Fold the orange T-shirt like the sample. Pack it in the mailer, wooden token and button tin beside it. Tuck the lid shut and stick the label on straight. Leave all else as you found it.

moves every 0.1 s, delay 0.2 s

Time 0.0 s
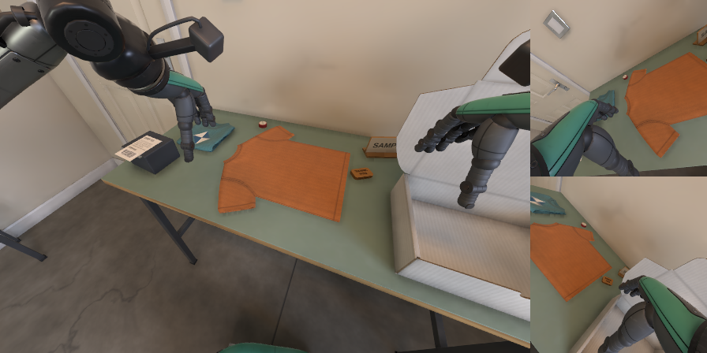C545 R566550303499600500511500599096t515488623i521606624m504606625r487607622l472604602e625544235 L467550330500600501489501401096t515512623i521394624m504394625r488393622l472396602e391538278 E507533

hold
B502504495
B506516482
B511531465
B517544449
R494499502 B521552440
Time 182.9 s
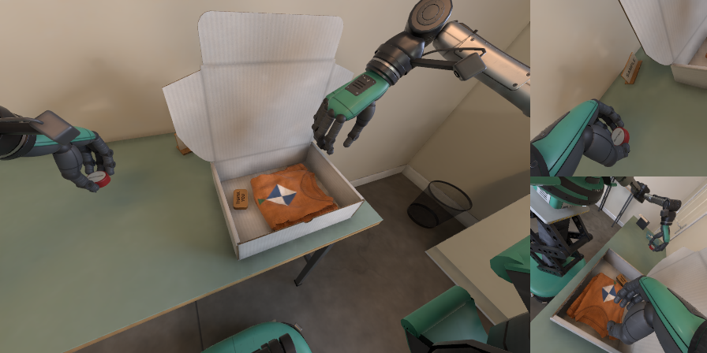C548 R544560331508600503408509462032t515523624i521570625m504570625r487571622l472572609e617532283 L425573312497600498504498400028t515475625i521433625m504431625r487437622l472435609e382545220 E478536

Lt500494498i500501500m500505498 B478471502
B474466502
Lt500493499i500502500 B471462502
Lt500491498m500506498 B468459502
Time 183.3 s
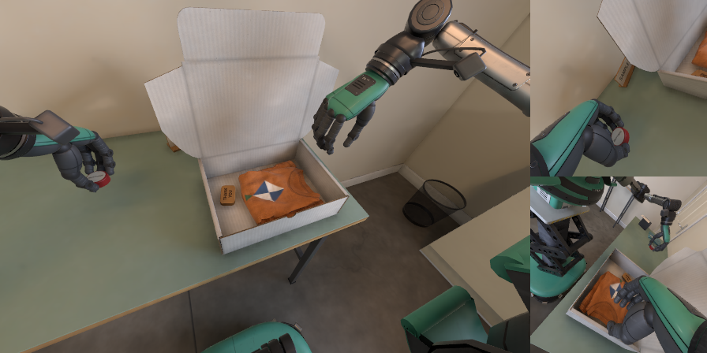C547 R544559331508600503408509462032t515523624i521570625m504570625r487571622l472572609e618532283 L425572312497600498504499400028t515475624i521432625m504431625r487437622l472435609e383545220 E478536

Lt500490498i500503499r500501500l500501500 B467458502
Lm501507498 B467457502
Li500503499 B468458502
B469459502
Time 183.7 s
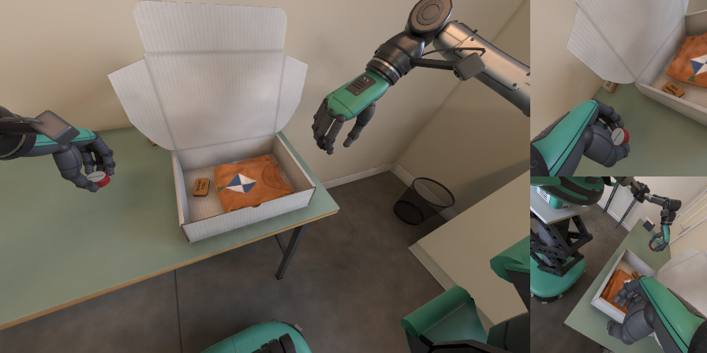C547 R544560331508600503408509462032t515523624i521570625m504570625r487571622l472572609e618532283 L425572312497600498504499400028t515475624i522433625m503431625r487437622l472435609e383545220 E478536

B470462502
B473466501
B477471501
B482476501
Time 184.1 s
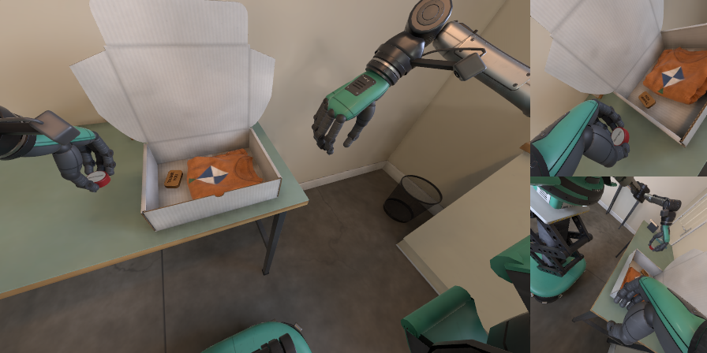C547 R544560331508600503408508462032t515523624i521570625m504570625r487571622l472572609e617532283 L425572312496600498504499400028t515475624i522433625m504431625r487438622l472436609e382545220 E478536

B487482501
B492490501
hold
hold
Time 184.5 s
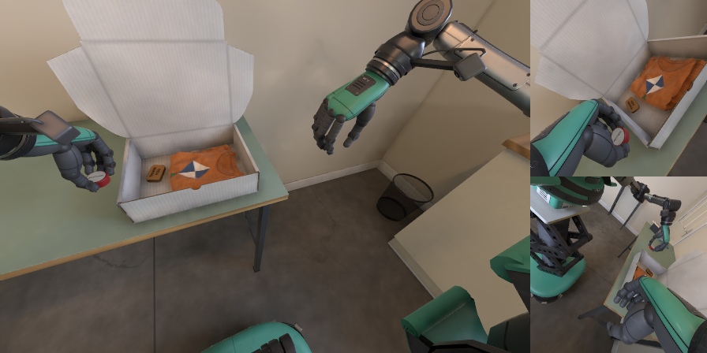C547 R544560331508600503408508462032t515523624i521570625m504570625r487571622l472572609e615532284 L425572312496600499504499400028t515475624i522433625m504431625r487438622l472436609e380545221 E478536

hold
hold
hold
hold
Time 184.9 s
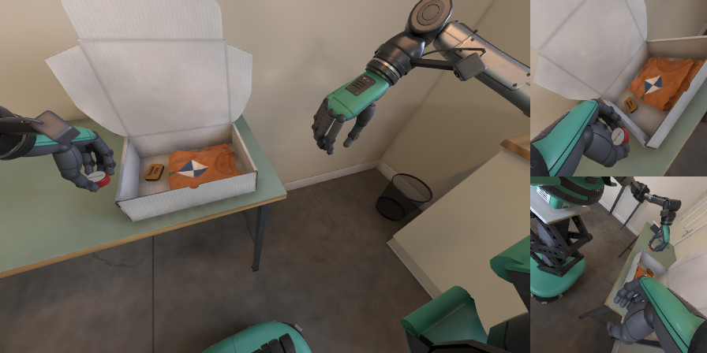C547 R544560331508600503408509462032t515523624i521570625m504570625r487571622l472572609e616532284 L425573312497600498504499400028t515475624i522433625m504431625r487438622l472436609e381545221 E478536

hold
hold
E505497
E524485
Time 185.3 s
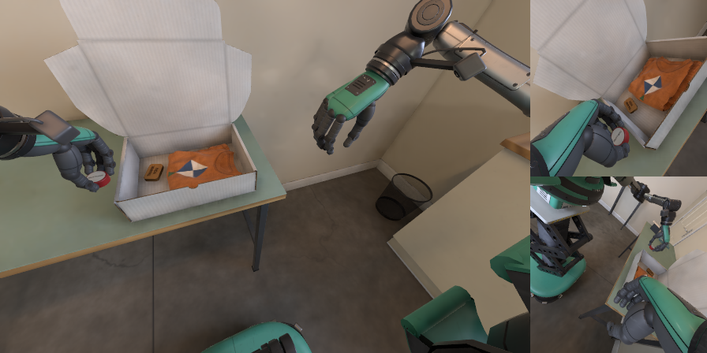C547 R544560331508600503408509462032t515523624i521570625m504570625r487571622l472572609e615532284 L425572312497600498504499400028t515475624i522433625m504431625r487438622l472436609e381545221 E478536

E552467
E576452
E582448
E565458
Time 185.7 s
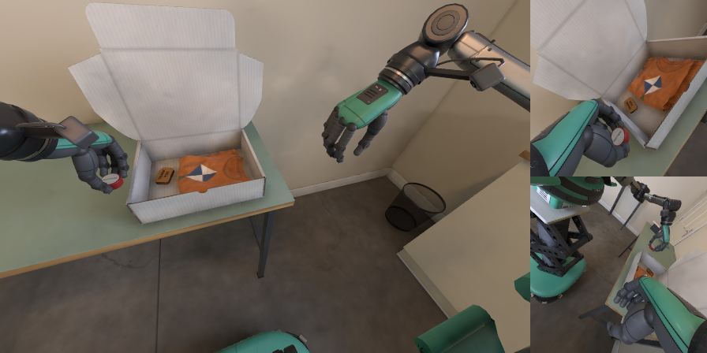C544 R556561325508600502404509473032t515523624i521570625m504570625r487571622l472572609e621533269 L435574319496600499493499400028t515475624i522433625m504431625r487438622l472436609e381546233 E485532

hold
Lt501490498
hold
hold
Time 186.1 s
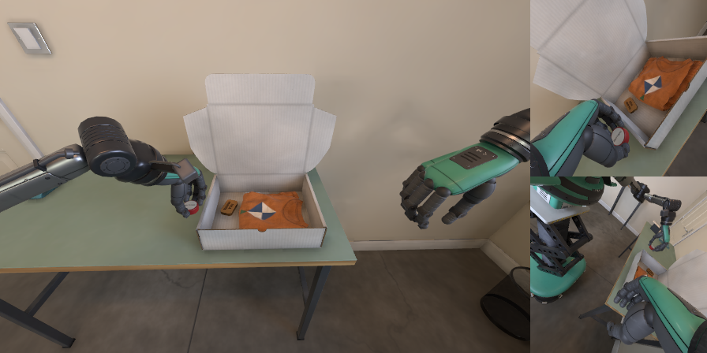C535 R578564306509600500400509498032t515523624i521570625m504570625r487571622l472572609e628537236 L460577331496600500468499405028t515475624i522433625m504431625r487438622l472436609e386550262 E499522

hold
hold
L501500500
L507500503500501500500
L513500507500502500500
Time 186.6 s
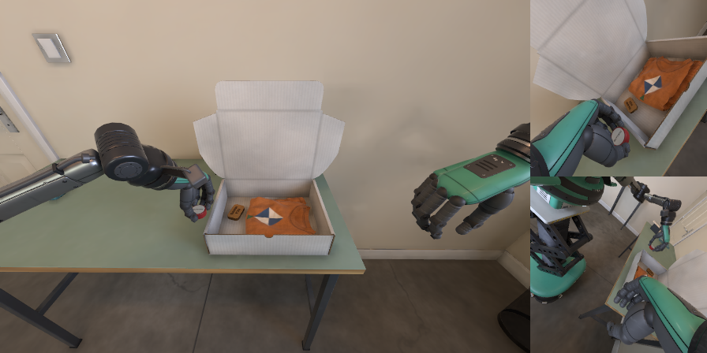C534 R579564305509600500400509499032t515523624i521570625m504570625r487571622l472572609e628537235 L462577332496600500467499406028t515475624i522433625m504431625r487438622l472436609e387550263 E500522

L518501510500504501500
L519502510500504501500
L519503510500504500500
L518504509500504500500
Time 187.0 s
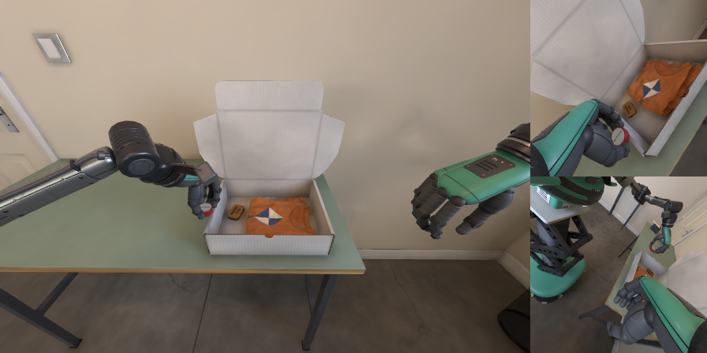C534 R579564305509600500400509499032t515523624i521570625m504570625r487571622l472572609e628537235 L467578335495600500463498407028t516475624i522433625m504431625r487438622l472436609e392552269 E500522

L515505508500505500500
L513506507501505501500
L510509506
L508512504500502500500
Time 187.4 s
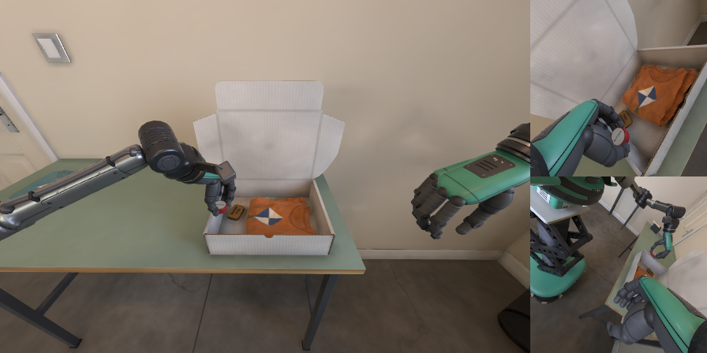C534 R579564305509600500400509499032t515523624i521570625m504570625r487571622l472572609e628537235 L474580339495600500457498410028t516475624i522433625m504431625r487438622l472436609e397553274 E500522

L505518503
L504522502
L503525501
L502523500
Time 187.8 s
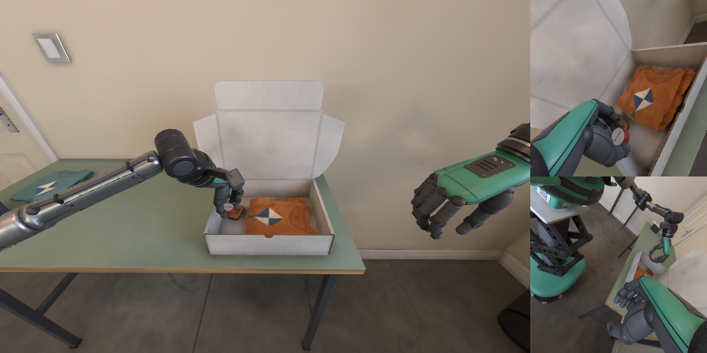C534 R579564305509600500400509499032t515523624i521570625m504570625r487571622l472572609e628537235 L477586341495600500455497411028t516475624i522433625m504431625r487438622l472436609e398556274 E500522

L501522500
L500520500e498504497
L500519499
L499517500
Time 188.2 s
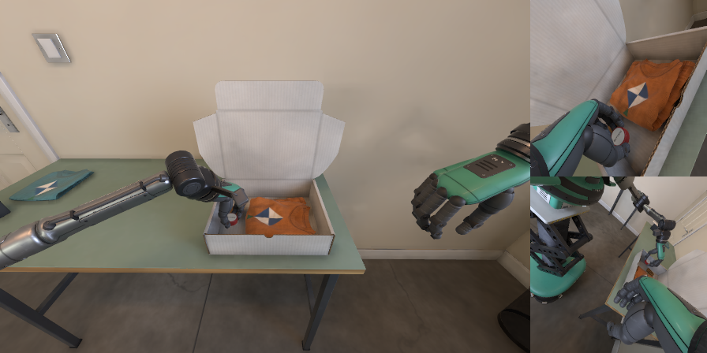C534 R579564305509600500400509499032t515523624i521570625m504570625r487571622l472572609e628537235 L478596341495600500455497411028t516475624i522433625m504431625r487438622l472436609e399559273 E500522

L500516499
L500513499
L500508500
hold
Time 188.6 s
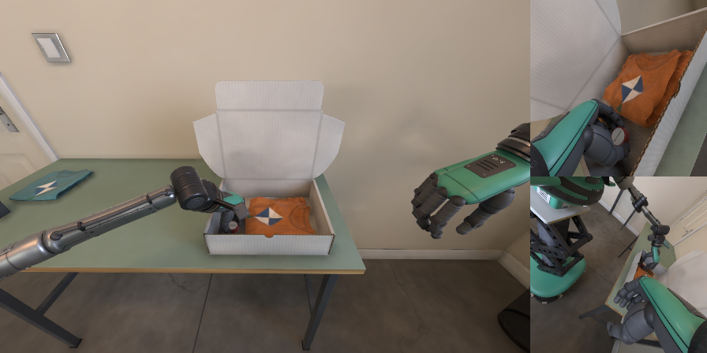C534 R579564305509600500400509499032t515523624i521570625m504570625r487571622l472572609e628537235 L478603341495600500455497411028t516475624i522433625m504431625r487438622l472436609e398561272 E500522

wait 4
L500499500
hold
hold
L500499500t500495499i500501500m500504499
Lt500501500i500501500m500501500
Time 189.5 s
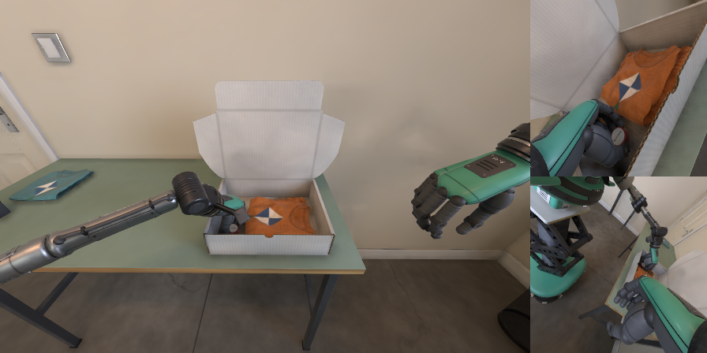C534 R579564305509600500400509499032t515523624i521570625m504570625r487571622l472572609e628537235 L478604341495600500455498411028t516475624i522433625m504431625r487438622l472436609e398562272 E500522

Li500499500m500499500r500499500l500499500
Lt500501500i500498500m500498500r500498500l500498500
Lt500501500i500497500m500497500r500497500l500497500
Lt500503500i500497500m500497500r500496500l500496500
Lt500506500i500494500m500495500r500490500l500489500
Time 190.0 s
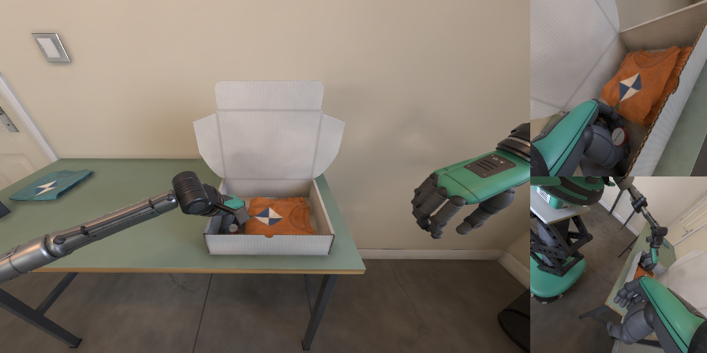C534 R579564305509600500400509499032t515523624i521570625m504570625r487571622l472572609e628537235 L478604341495600500455498411032t516477624i522431625m504429626r487436622l472434609e398562272 E500522

Li499494500r500489500l500488500
Lr500491500
hold
hold
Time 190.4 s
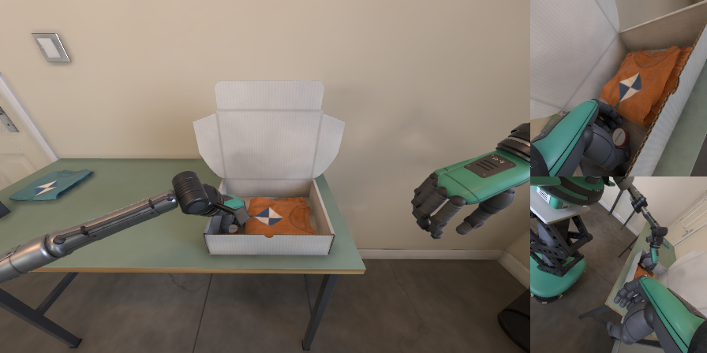C534 R579564305509600500400509499032t515523624i521570625m504570625r487571622l472572609e628537235 L478604341495600500455498411043t515482624i521425625m504424626r487425622l472422609e398562272 E500522

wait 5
L500495500
L500487500
L500479500
L500475500
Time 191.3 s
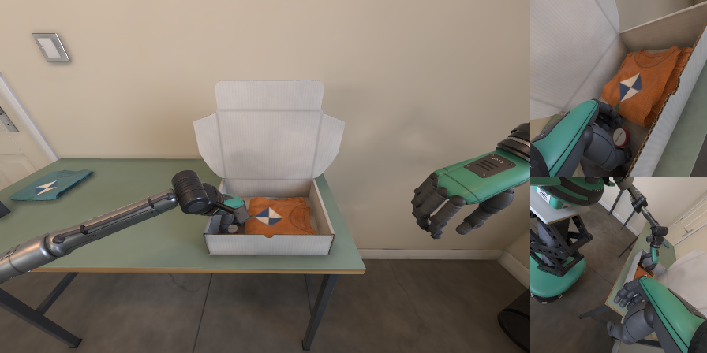C534 R579564305509600500400509499032t515523624i521570625m504570625r487571622l472572609e628537235 L478601341495600500455498411044t515483624i521424625m504424626r487423622l472421609e398561272 E500522

L499472499
L499471499
L497471500
L496472499
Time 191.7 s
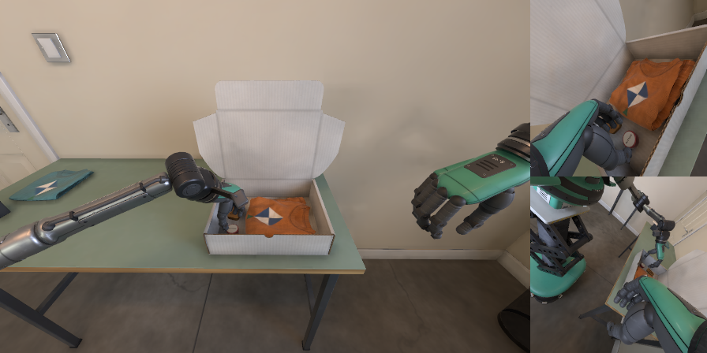C534 R579564305509600500400509499032t515523624i521570625m504570625r487571622l472572609e628537235 L477591341495600500455498411044t515483624i521424625m504424626r487423622l472421609e398557274 E500522

L495473499e498487502
L495477499
L496483499
L498492499
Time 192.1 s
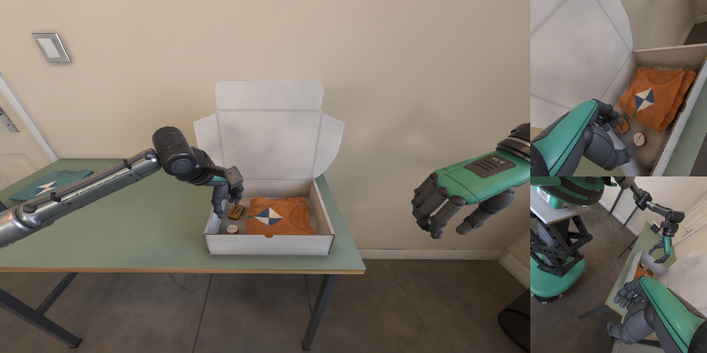C534 R579564306509600500400509499032t515523624i521570625m504570625r487571622l472572609e628537235 L476580340495600500455498411044t515483624i521424625m504424626r487423622l472421609e398553275 E500522

hold
hold
hold
R500497504499503501500t500497500i500503500m500503500r500503500l500504500 L496495500500499498500
R500495508498507503500t500495500i500506500m500506500r500506500l500506500 L492491501499498496500
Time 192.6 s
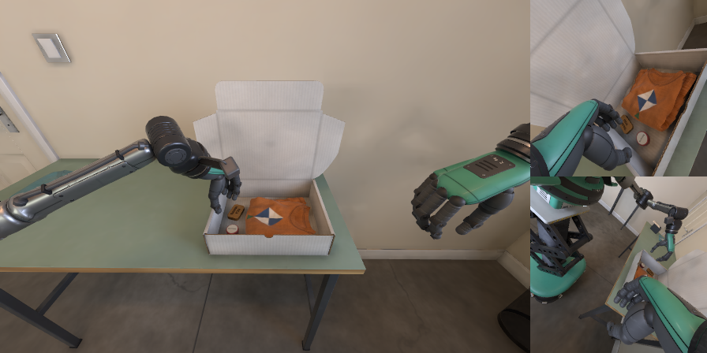C534 R579565305509600500400509499032t515523624i521570625m504570625r487571622l472572609e628537235 L475578340495600500455498411044t515483624i521424625m504424626r487423622l472421609e397552275 E500522

R500493510497509504500r500505500 L489488502499497495500
R500493511497509504500 L488488503499497495500
R500493512497509504500 L487487503499497495500
R500493513496510505500 L487486503499497494500
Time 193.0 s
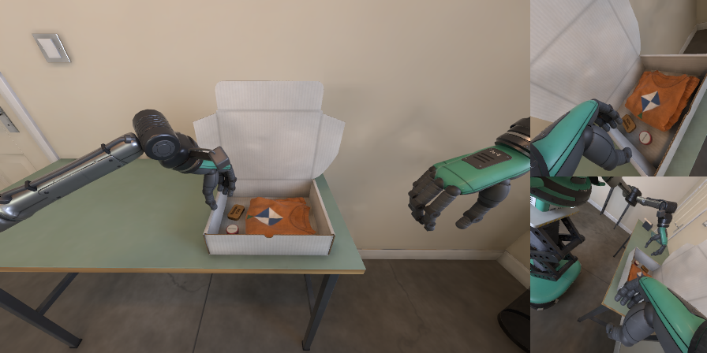C534 R579562310503600495401503511042t515518624i521576625m504576625r487576622l472578609e627537237 L471573341502600499459500409044t515483624i521424625m504424626r487423622l472421609e395551272 E500522

R500492514496511505500 L487485504498496494500
R499491515496512505500 L487485505498496493500
R499491516496512505500 L486484505498496493500
R498491516496512505500 L485484505499496493500
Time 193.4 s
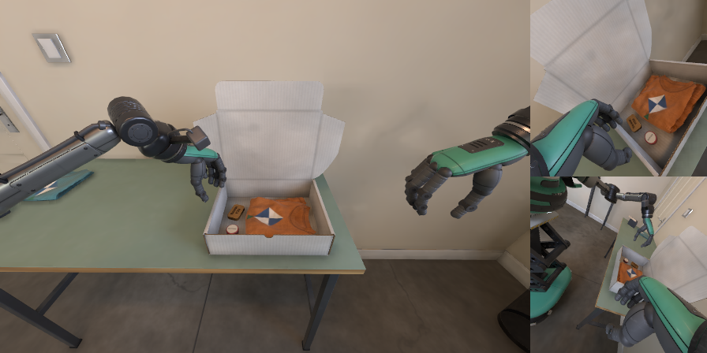C534 R579559315495599489403498525043t515518624i521576625m504576625r487576622l472578609e626538241 L466568342510599497463501407044t515483624i521424625m504424626r487423622l472421609e392550270 E500522

R498490517496513505500 L486483506499496493500
R498490518496513506500 L486484507498496493500
R498490519496513506500 L486483508498496492500
R498490519496514506500 L486484508498496492500
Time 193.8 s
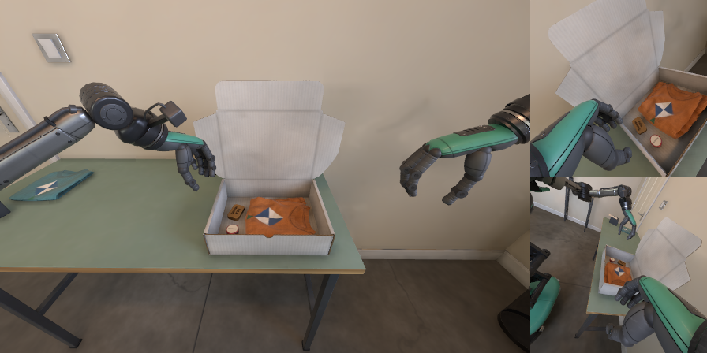C534 R577555322485598485410493542043t515518624i521576625m504576625r487576622l472578609e625538245 L461561345520598496468503405044t515483624i521424625m504424626r487423622l472421609e390549267 E500522

R498490519495514506500 L486483508499496492500
R497489519495514506500 L486483508499496493500
R497489520496514506500 L485482508498496493500
R497488521496514506500 L485482509498496492500e498493499
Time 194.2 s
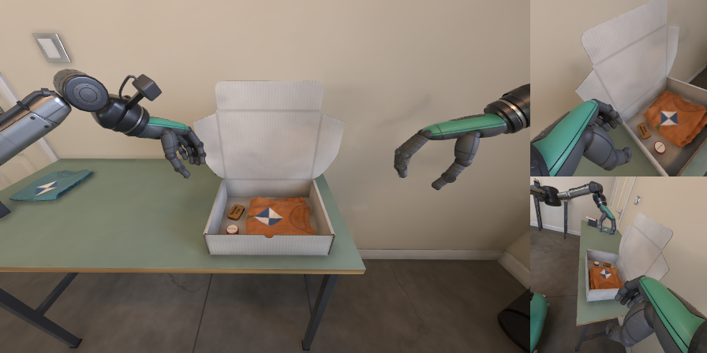C534 R576551330473595482420489560043t515518624i521576625m504576625r487576622l472578609e623538250 L456554348532595495474504404044t515483624i521424625m504424626r487423622l472421609e388548266 E500522

R496487521495514506500 L485480511498496492500
R495486521495514506500 L484479512499496493500
R495486521495514506500e495494510 L485479513499496493500
R494485522496514506500 L485480514498495493500
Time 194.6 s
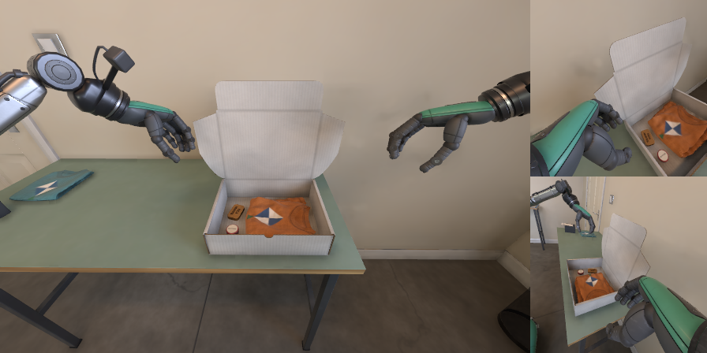C534 R574544340460590482437488577043t515518624i521576625m504576625r487576622l472578609e621537254 L449545353543590495480504402044t515483624i521424625m504424626r487423622l472421609e388546267 E500522

R494485522496514506500 L487482514498496492500
R493486522496514506500 L488483515499496492500
R493488522495513506500 L490487515499496493500
R493490522495513506500 L492489515499496494500
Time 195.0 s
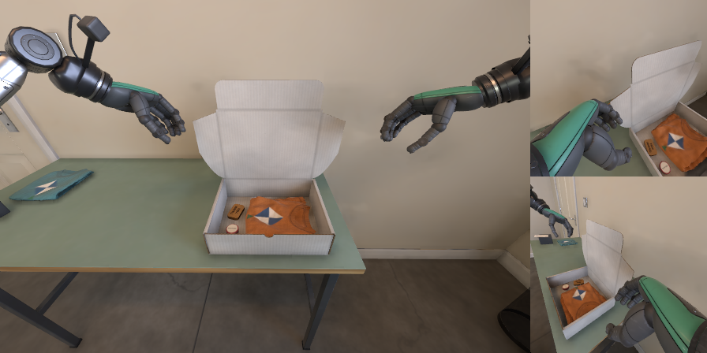C534 R571538349449585485455489588043t515518624i521576625m504576625r487576622l472578609e618535259 L444537359553584496487503401044t515483624i521424625m504424626r487423622l472421609e390544269 E500522

R493492523496513505500 L494492515499496494500
R493494523496513505500 L496495516499496493500
R493496523496512505500 L499498516498496494500
R492498523496512505500 L500500516499497495500
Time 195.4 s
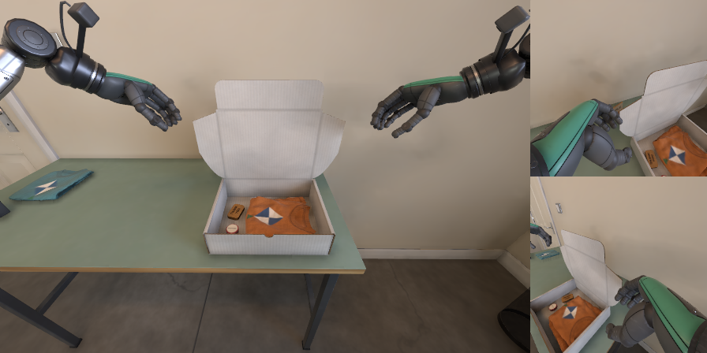C534 R568535357441580489470492595043t515518624i521576625m504576625r487576622l472578609e615534264 L442534365560580497491502400044t515483624i521424625m504424626r487423622l472421609e393543273 E500522

R492499523497512505500 L502501517499497495500
R493500523497511505500 L502500517499497495500
R492500523497510504500e489495512 L503500516499498496500
R492501523497510504500e489494511 L504500516500498497500
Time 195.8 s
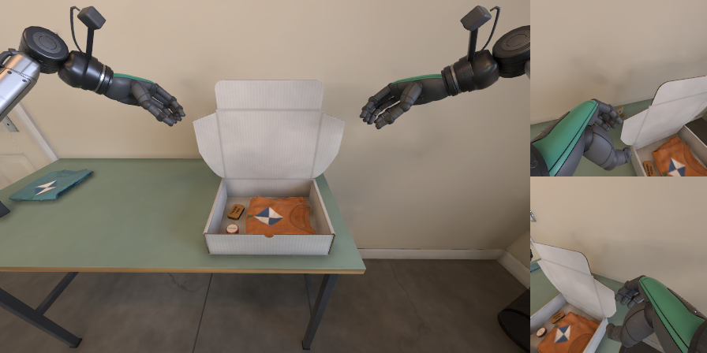C534 R564534367434575494486495599043t515518624i521576625m504576625r487576622l472578609e611533269 L442534372566575498496501400044t515483624i521424625m504424626r487423622l472421609e398542277 E500522

R492500522497509504500 L505500516500498496500
R494502519497508503500 L504501514500498497500
R496500512499505502500 L503500509500498498500
hold
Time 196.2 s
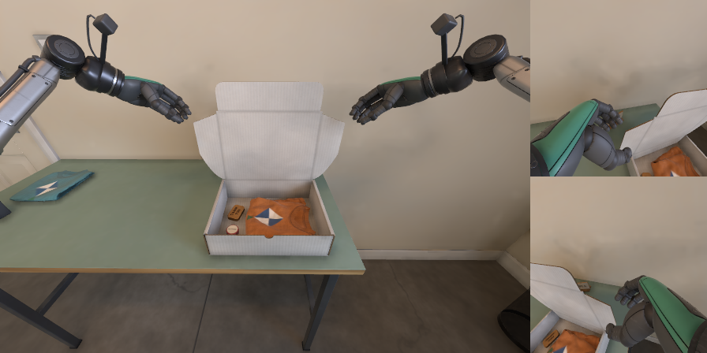C534 R561535378430571500500500600043t515518624i521576625m504576625r487576622l472578609e606532274 L444535379570571499498500400044t515483624i521424625m504424626r487423622l472421609e403542280 E500522

L500499499
L500499498500500500500
hold
hold
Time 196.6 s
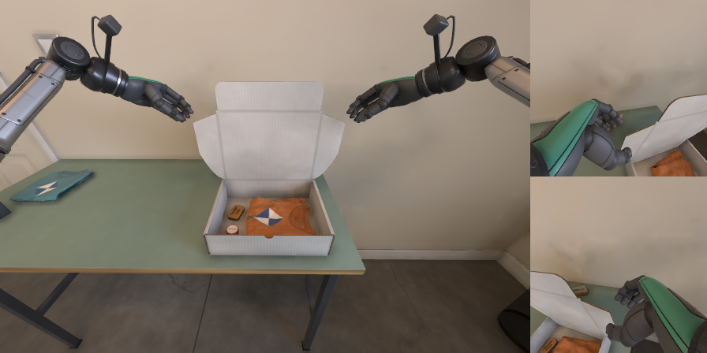C534 R560535378429571501501500600043t515518624i521576625m504576625r487576622l472578609e605532275 L445535379571571500499500400044t515483624i521424625m504424626r487423622l472421609e403542281 E500522

R496503502t500505500i500495500m500495500r500495500l501494500 L503503502t500494500i500505500m500506500r500505500l501506500
R492506503 L506507503
R489509503t500505500m500495500r500495500 L509510503m500506500r500505500l500506500
R489511503t500504500i500495500m500495500r500494500l500495500 L509511503t499496500i500505500m500505500r500505500l500505500
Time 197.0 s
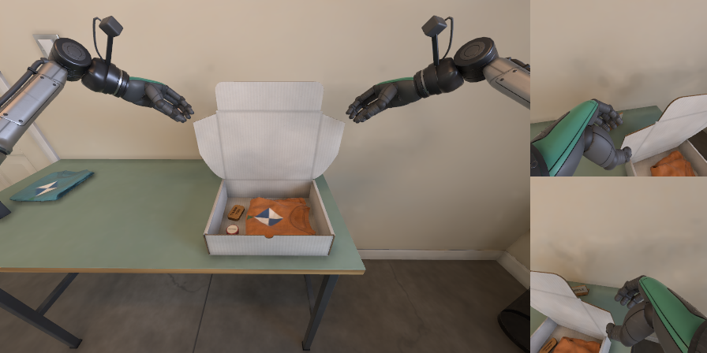C534 R559536379429571501501500600036t515521624i521572625m504572625r487573622l473574609e605532275 L446536380571571499499500400036t516479624i521428625m504428626r487427622l473425609e404542281 E500522

R488512502t500504500m500495500 L511512502t499496500r500505500l500504500
R487512501i500496500 L512512500t500496500i500504500
R487511501t500503500i500499500m500499500 L512511499t500497499m500502499
R488511500t500501500i500499500m500499500 L511511499t500499500m500501500
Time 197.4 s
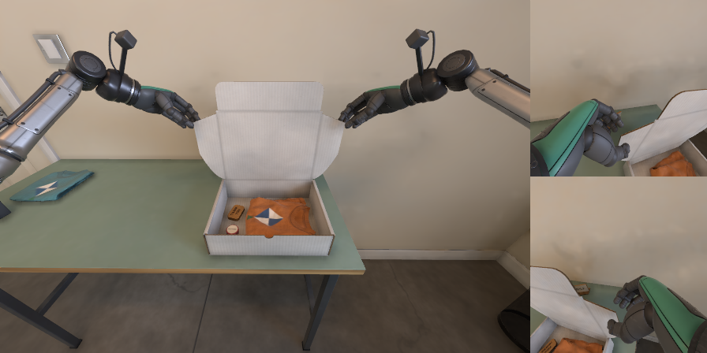C534 R554541380429571501501500600026t515526624i521567625m504567625r487567622l473569609e604534276 L450541381571571499499500400026t515474624i521433625m504433626r487433622l473430609e404545281 E500522

R489510500t500502500i500499500 L510509500t500497500i500501500m500501500
R492508500t500501500 L509508500t501493498i500503499m500502499
R495505499 L505505499t500500501i500500501m500499500
R498502499 Lt500502500i500499500m500499500
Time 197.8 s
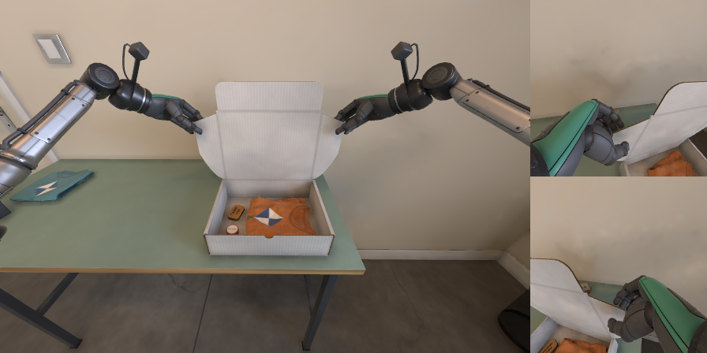C534 R550545380429571501501500600023t515528624i521566625m504566625r487567622l473569609e604536276 L454545381571571499499500400021t515470624i521434625m504434625r487433622l473431609e405547281 E500522

hold
Lt500502500
Rt500502500i500498500m500497500r500497500l500497500 L500499500t500498500i500503500m500503500r500503500l500503500
Rt500505500i500495500m500495500r500494500l500495500 Lt500496500i500504500m500505500r500505500l500505500
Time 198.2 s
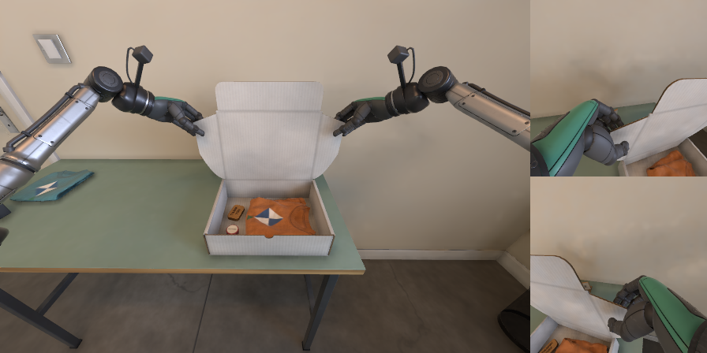C534 R549546380429571501501500600023t515528624i521566625m504566625r487567622l473569609e604537276 L455546381571571499499500400024t515472624i521434625m504434625r487433622l473431609e405548281 E500522

Rm500495500l500495500 Li500504500r500505500
Rt500504500i500495500m500495500r500494500l500495500 Lt500496500i500504500m500505500r500505500l500505500
Rt500504500i500495500m500495500r500494500l500495500 Lt500497500i500504500m500505500r500505500l500505500
Rt500504500i500495500m500495500r500494500l500495500 Lt500497500i500504500m500505500r500505500
Rt499504500i500495500m500495500r500494500l500495500 Lt500497500i500505500m500505500r500505500l500505500
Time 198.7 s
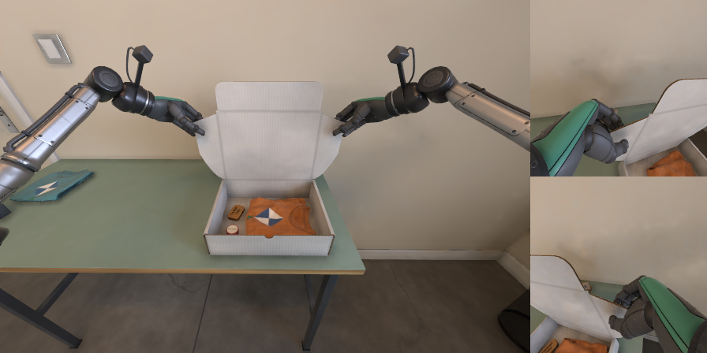C534 R549546380429571501501500600012t516533624i521560625m504560626r487560622l472563609e604537276 L455546381571571499499500400013t515468624i521439625m504440625r487439622l472437609e405548281 E500522

Rt499504500i500495500m500494500r500494500l500495500 Lt500496500i500505500m500505500r500505500l500505500
Rt500504500i500495500m500495500l500495500 Li500505500m500505500r500505500l500505500
Rt500503500i500495500r500499499l500496500 Lt500496500i500505500m500505500r500504500l500505500
Rt501505498i500499499m500499499r500498499l500495500 Lt500496500i500505500m500501500
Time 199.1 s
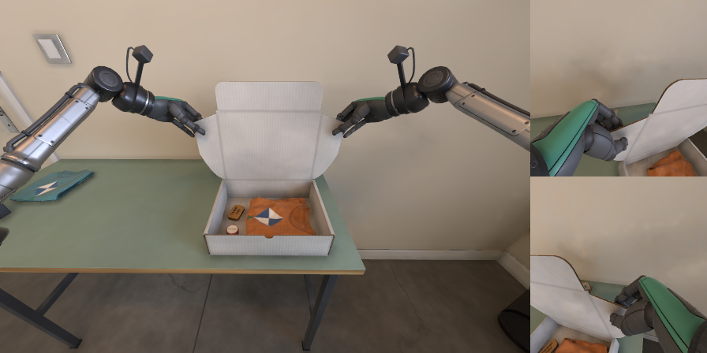C534 R549546380429571501501500600002t515537625i521554626m504553626r487553622l472556609e604536276 L455546381571571499499500400004t515464624i521444625m504446625r487446622l472443609e405548281 E500522

Rt501509497i500497498m500499498 Lt500498499i500501499m500501499r500505500l500505500
Rt501512495i500496497m500498498 Lt500493497i500502498m500502498r500503499
Rt501511496r501498499 Lt501489496i500504497m501503498
Rt501511496i499495498m500496498r501497499l501499500 Lr501503499
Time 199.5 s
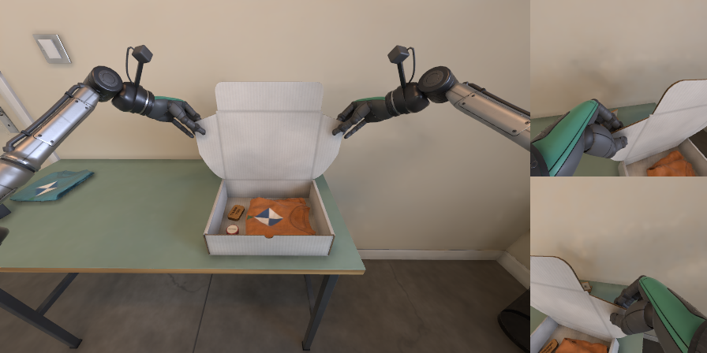C534 R549546380429571501501500600000t515538624i521552625m504553625r487552622l472551609e604537276 L455546381571571499499500400001t515463625i521448625m504447625r487449623l472448609e405548281 E500522

Lr501502499
Rr500498499 Li499504499
Rr500498499 Lr501503499
Lr500502499
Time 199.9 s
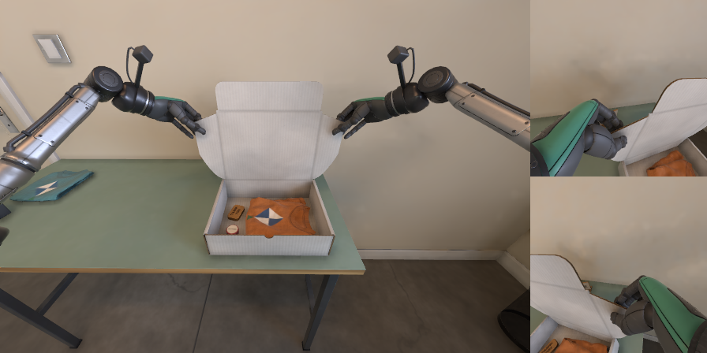C534 R549546380429571501501500600000t515539624i521553625m504553625r487552622l473550609e604537276 L455546381571571499499500400000t516462624i521448625m505448625r487449622l472450609e405548281 E500522

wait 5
R501498499
hold
Lr501503499
hold
hold
R500499498500503500500 L500499498500497500500
R500499497500507500500 L500499496500494500500
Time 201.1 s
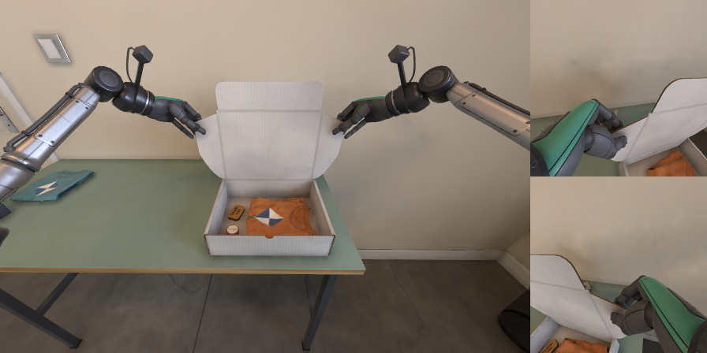C534 R549546380429571501501500600000t515539624i521553625m504553625r487552622l473550609e604536276 L455546381571571499499500400000t516462624i521448625m505448625r487449622l472450609e405548281 E500522

R500499494500509500500 L500499494500491500500e486501490
R500499493500511500500e512493489 L500500493500489500500
R499499493500513500500 L501500492500487500500
R498498492500515500500 L501500492500486500500
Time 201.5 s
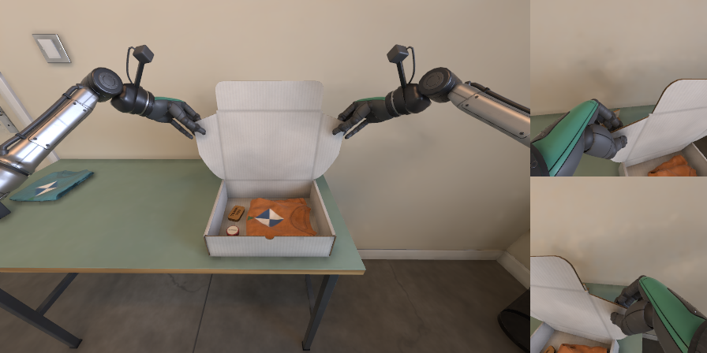C534 R549546379430571507510500599000t515539624i521552625m504553625r487552622l473550609e608535272 L455545380570571506508500400000t516462624i521448625m505448625r487449622l472450609e400548278 E500522

R498499491500516500500 L502500492499484500500i500503499r501505498
R497499491499516500500 L503500491499483500500
R496499492499517500500 L504500491499483500500
R494500492500517500500t501511497i500497499m501496499r501494497 L505500491500483500500i500502499r501507497
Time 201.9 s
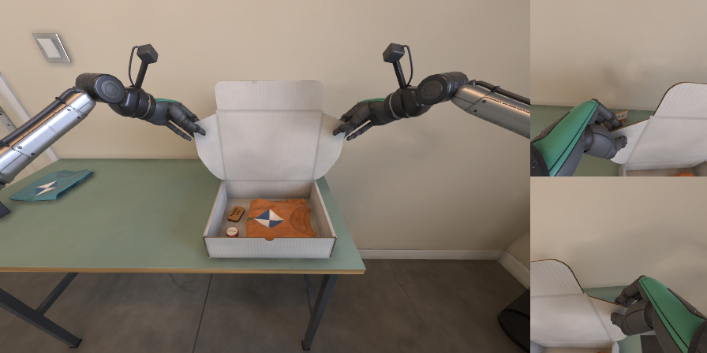C534 R549546376433571522531499595000t514538624i520552625m504553625r487554623l473550609e612532267 L455545377567571521529500404000t515462624i521448625m505447625r487447623l472450609e395548274 E500522

R493500492500517500500 L505500492500483500500m500503499
R492500492500517500500 L507500492500483499500
R491499493500517501500 L508501492499483499500
R491499493499517501500e494493506 L508501493499483500500
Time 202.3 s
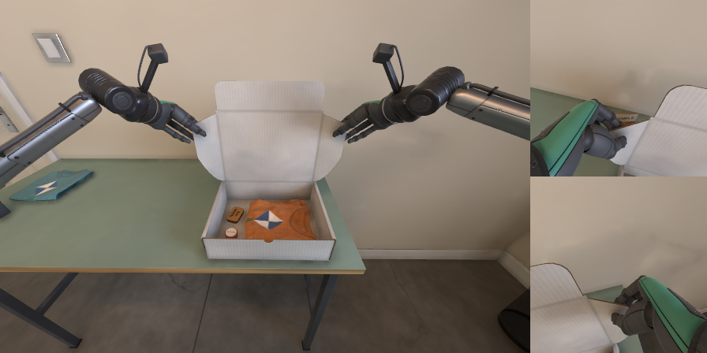C534 R548546373440571538553499585000t513538624i521552625m504553626r486556623l473550609e613531266 L456545374560571537551501414000t515462624i521448625m504447625r487447623l472450609e394548273 E500522

R491500494499516500500t503510497 L508501494499484500500
R491500495499515500500 L508501495500485500500
R491501495500514500500 L508501495500486500500
R492500496500513500500 L507500496500488500500e510496510
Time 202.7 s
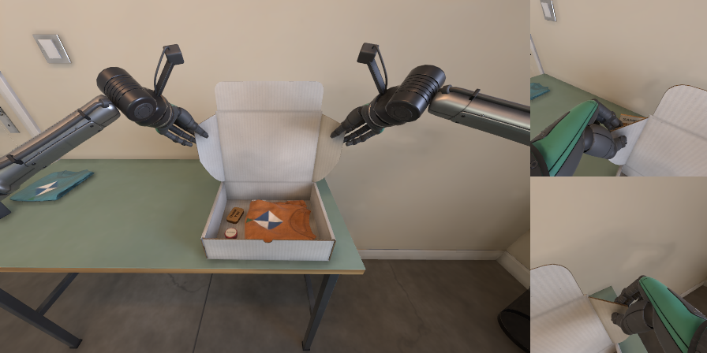C534 R546546371451571551571499570000t513539624i521552625m505553626r487555622l473550609e610529269 L457546372550571550570501429000t515462624i521447625m504448625r487449622l472450609e397548275 E500522

R493500497499510500500 L506500497499491499500
R495500498499506500500 L504501498499494499500
R496500499500503500500i500495498m500495497r501496499 L503501499499497500500
hold
